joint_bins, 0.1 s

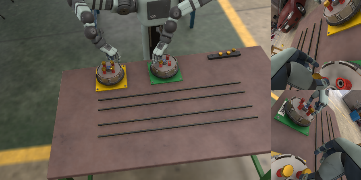R joints 160 68 27 110 49 -36 -101, 434 -306 158, -1 0 -100, 50 87 0, 35, tips 12 6 105, 12 72 106, 5 36 62, -9 34 55. L joints 124 15 68 114 43 5 -34, 440 -56 121, 0 1 -100, -69 72 1, 19, tips 12 -17 105, 12 -63 105, 6 -36 62, -8 -34 55. Torso joints 664. Base. Camera 1397 -192 1052, -63 -1 -78, 9 99 -9

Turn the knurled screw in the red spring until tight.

127 127 128 128 128 128 129 112 128 128 128 128 128 128 128 128 128 128 128 128 127 134 124 123 124 124 119 57 128 128 128 128 128 128 128 128 128 128 128 128 128 128 128 128
